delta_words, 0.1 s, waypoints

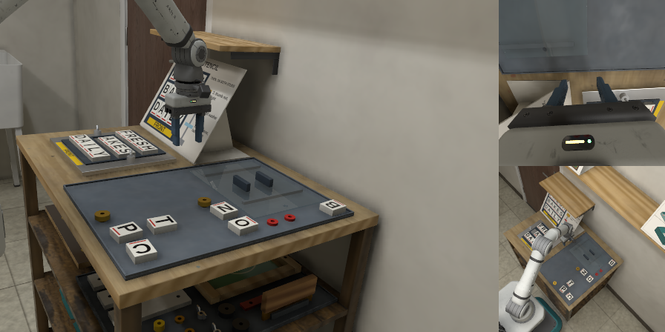R -132 344 1095, 2 100 1, -79 2 -61, 56. Base. Camera 434, 3 35 94, 100 -9 0

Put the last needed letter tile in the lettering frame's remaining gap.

R right 88 down 1 near 47 tipnear 1 cw 1 tipleft 1 B500500500
